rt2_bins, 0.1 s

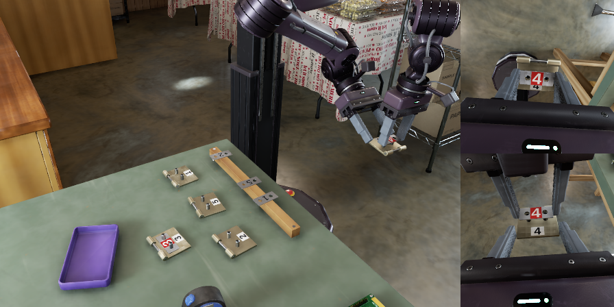R 477 -119 96, 82 -12 -55, -8 -99 9, 69. L 517 -121 107, -9 -9 -99, -10 -99 10, 54. Camera 974 -957 636, -66 51 -55, 61 79 0

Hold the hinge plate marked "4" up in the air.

0 128 128 128 128 128 128 124 128 128 128 128 128 128 149
